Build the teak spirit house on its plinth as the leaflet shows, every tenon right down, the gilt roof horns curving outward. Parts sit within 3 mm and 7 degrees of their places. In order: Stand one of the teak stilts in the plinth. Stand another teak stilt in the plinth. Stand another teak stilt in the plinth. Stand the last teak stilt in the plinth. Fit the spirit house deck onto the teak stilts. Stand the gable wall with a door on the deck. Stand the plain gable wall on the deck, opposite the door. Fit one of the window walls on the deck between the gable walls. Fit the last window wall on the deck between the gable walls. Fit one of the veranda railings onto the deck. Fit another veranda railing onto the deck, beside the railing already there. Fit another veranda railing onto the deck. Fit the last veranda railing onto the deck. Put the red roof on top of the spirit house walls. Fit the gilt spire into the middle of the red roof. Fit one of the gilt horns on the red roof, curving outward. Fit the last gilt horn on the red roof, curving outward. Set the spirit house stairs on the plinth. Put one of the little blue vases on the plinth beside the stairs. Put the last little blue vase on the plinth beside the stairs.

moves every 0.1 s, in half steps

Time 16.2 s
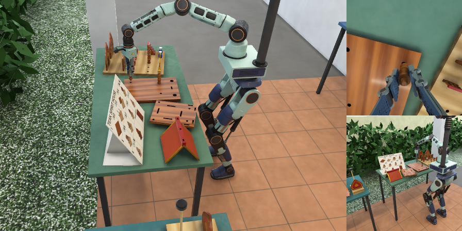C540 R438771678499600500440500580022e518669698

hold
hold
hold
R500502500
R502506501
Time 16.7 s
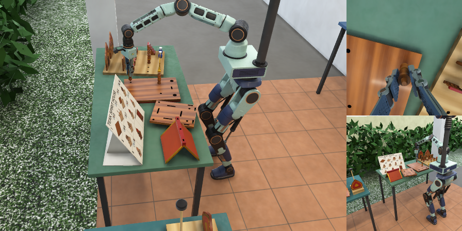C540 R438771678499600500440500580022e518669698

R502510501498500499500
R502512501
R502512501
R500510500
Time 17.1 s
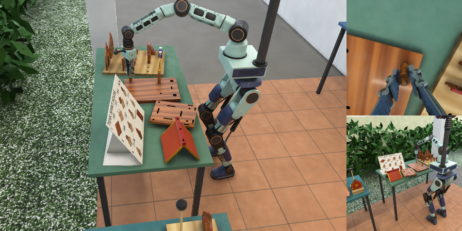C540 R438774679500600499440501580022e518671698

R500510500
R500510500
R500512500
R500512500
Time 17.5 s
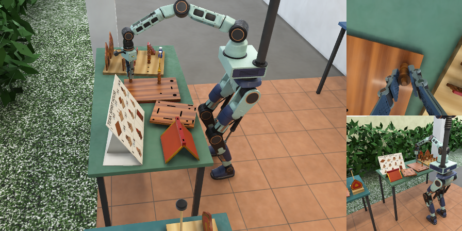C540 R438776679500600499440501580022e517672698

R500512500
R500508500
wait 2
R500502500
hold
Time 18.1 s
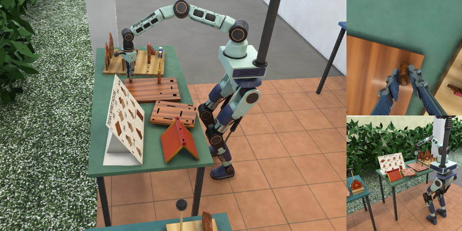C540 R438777679500600499440500580022e517673697

hold
hold
R500500500
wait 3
R500500500500500500522
hold
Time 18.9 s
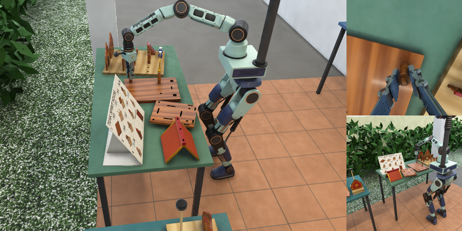C540 R438777679500600499440501580022e517673698

hold
hold
hold
hold
hold
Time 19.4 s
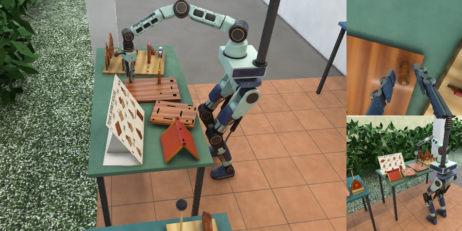C540 R438777679500600499440501580044e517673697

R500490500
R500476500
R500450500
R503424503
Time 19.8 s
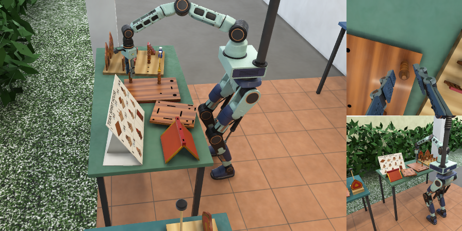C540 R438772679500600499440500580044e518669698

R512416532500502500500
R526432568
R536454598500504500500
R546474615500506500500
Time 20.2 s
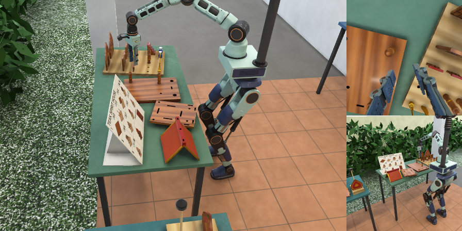C540 R443757692499600500441500581044e526657706

R549488623500508497500e546474572
R548494625500508497500
R548498625500508500500
R547502622500508500500
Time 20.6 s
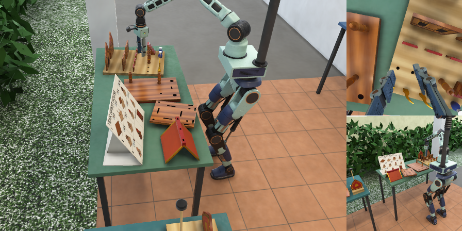C540 R455755722499600499447500585044e536651720

R547512622501508498500
R543522612501506498500
R532530582
R520534553e512522529
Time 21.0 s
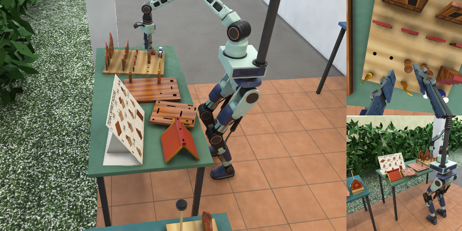C540 R463760743499600500450500586044e542652730

R509526524
R502510507
hold
R500500500500502500500
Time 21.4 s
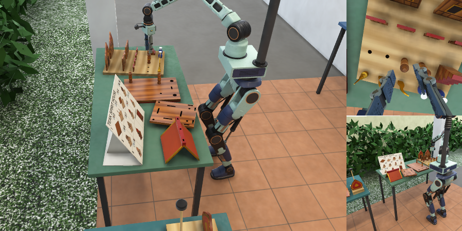C540 R464762745499600500450500586044e543655732

R500502500
R500514500
R499532502
R499548502
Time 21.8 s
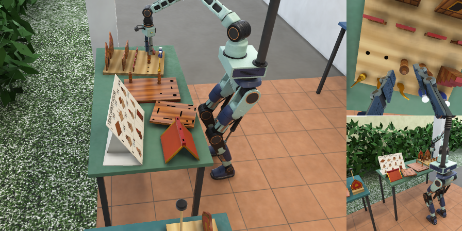C540 R464766745499600500450500587044e542657733

R500556500
R498552499502500501500
R500540500
R501524498
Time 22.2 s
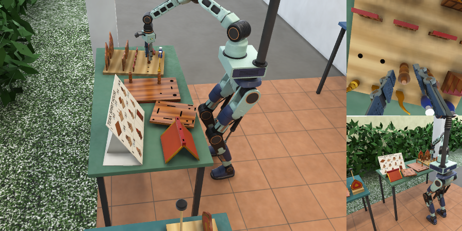C540 R464777745499600500450500587044e539662733

R500508500
hold
hold
R500500500500500500460
R500500500500500500460
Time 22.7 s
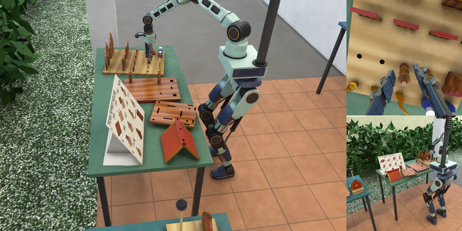C540 R464778745499600500450499587041e539663733

R500500500500500500460
R500500500500500500463
hold
hold
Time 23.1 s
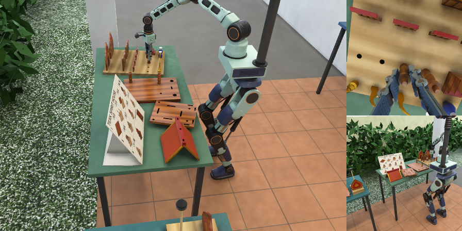C540 R464778745499600500450499587022e539663733

hold
R500490500
R500478500
R501460496
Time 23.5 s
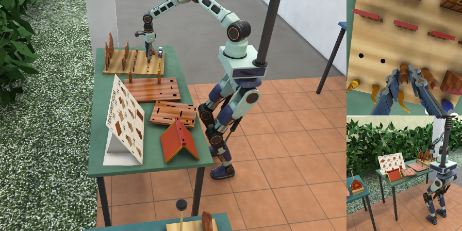C540 R464774745499600500450499587022e540661733

R504448490
R510434464
R518424434498498499500e525434477
R524426406500496500500e526428467
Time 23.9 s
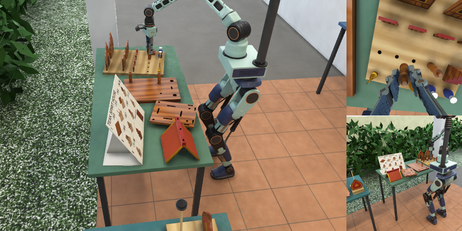C540 R466761737499600500450499586022e544650730

R527440396500496497500e523432459
R530452388500496497500e518440455
R532462385498496499500
R532470379498494499500
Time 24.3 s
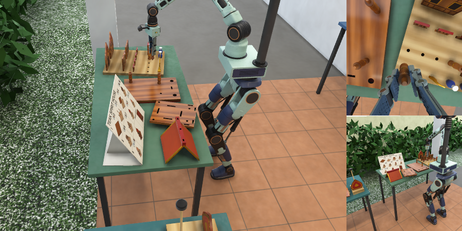C540 R473749710498600501447499585022e549635720

R532476376498494499500
R532486376498496499500
R532494379498496499500
R532506379498496499500e491488455
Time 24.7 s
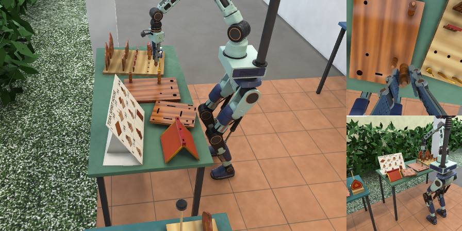C540 R480747682499600501444499583022e550628707

R532516379498496499500e485496457
R531532383498494499500e474504453
R528550389e464514450
R524570409499496502500e456526453
